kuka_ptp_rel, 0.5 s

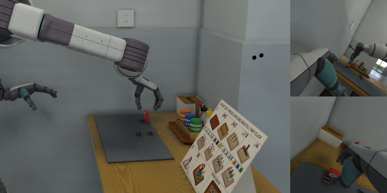R joints 84 36 -91 91 36 -83 102, 782 -186 93, 0 0 -100, 78 -63 1, 58, tips 21 19 153, 33 97 154, 9 98 154. L joints -27 33 -7 133 85 -7 -5, 371 115 132, 35 -85 -38, -92 -25 -29, 119, tips 21 14 152, 30 -130 154, 6 -130 154. Torso joints 535. Base. Camera -662 -1641 672, 68 69 -25, 72 -69 2

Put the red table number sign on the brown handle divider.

R: PTP_REL {A1 -2.35, A2 -1.14, A3 -0.10, A4 -2.33, A5 -1.59, A6 2.19, A7 0.14}
R: GRIP(43.9)
R: SET_thumb({thumb_x 0.0, thumb_y 7.7, thumb_z 0.0})
R: SET_index({index_x -0.5, index_y -9.0, index_z 0.0})
R: SET_middle({middle_x 0.0, middle_y -7.3, middle_z 0.0})
L: PTP_REL {A1 -0.03, A2 0.02, A3 -0.01, A4 0.02, A5 0.06, A6 0.04, A7 -0.07}
